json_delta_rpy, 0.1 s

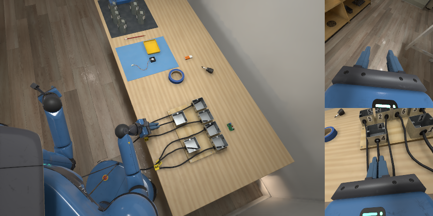R 483 -113 66, 62 -58 -53, -68 -73 1, 7. L 377 506 162, 35 74 -57, 91 -42 0, 48. Base. Camera 172 -225 1048, 40 12 -91, 41 -91 6

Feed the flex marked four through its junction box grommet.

{"right": {"position": {"x": 2.1, "y": -1.1, "z": -0.1}, "grip": 0.00}}
